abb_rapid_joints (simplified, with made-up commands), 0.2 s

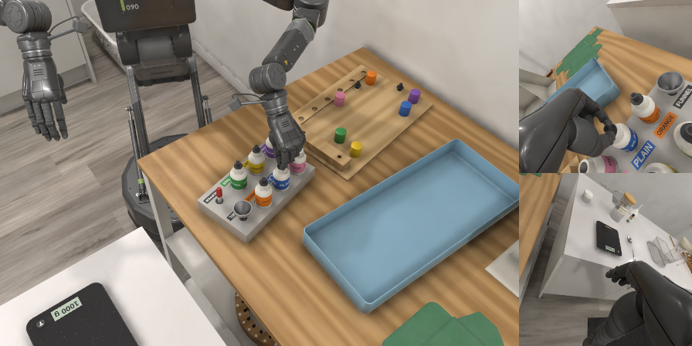R joints 119 51 -105 105 -102 71 -123, 515 -222 317, 0 0 -100, 100 0 0, 96, tips 15 -12 123, 21 106 124, 4 106 125, -13 107 122, -28 104 102. L joints 83 46 -89 86 49 -64 67, 609 280 139, 5 0 -100, -96 -28 -5, 0, tips 15 -36 124, 18 -58 126, 7 -45 63, -11 -43 56, -22 -42 51. Torso joints 313. Base. Camera 1396 43 1081, -62 14 -77, 22 98 0
T_ROB_R: MoveAbsJ [119.3,50.8,-104.7,105.5,-101.8,70.8,-122.6], v10, fine, tool0;
T_ROB_R: g_MoveTo 96.0;
T_ROB_R: Set_thumb [15.0,-12.0,123.1];
T_ROB_R: Set_index [21.1,105.6,124.2];
T_ROB_R: Set_middle [4.0,106.3,125.3];
T_ROB_R: Set_ring [-12.5,106.7,121.6];
T_ROB_R: Set_little [-28.1,104.4,102.2];
T_ROB_L: MoveAbsJ [83.3,46.3,-89.4,86.3,49.0,-64.0,66.9], v10, fine, tool0;
T_ROB_L: g_MoveTo 0.0;
T_ROB_L: Set_thumb [14.8,-36.4,123.5];
T_ROB_L: Set_index [17.6,-57.7,125.8];
T_ROB_L: Set_middle [6.8,-44.6,63.1];
T_ROB_L: Set_ring [-10.5,-43.3,56.4];
T_ROB_L: Set_little [-22.0,-41.7,51.4];
Set_torso [313.0];
Set_base [0.0,0.0,0.0];

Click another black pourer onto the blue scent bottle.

T_ROB_R: MoveAbsJ [119.5,50.8,-104.6,105.5,-101.7,71.0,-122.6], v20, fine, tool0;
T_ROB_L: MoveAbsJ [83.5,46.5,-89.2,86.8,50.0,-65.3,66.1], v20, fine, tool0;
T_ROB_L: Set_thumb [15.3,-44.3,121.1];
T_ROB_L: Set_index [18.1,-48.2,122.8];
T_ROB_L: Set_middle [6.7,-44.5,63.4];
T_ROB_L: Set_ring [-10.7,-43.5,56.2];
T_ROB_L: Set_little [-21.6,-41.7,51.8];
Set_base [0.1,0.0,0.0];
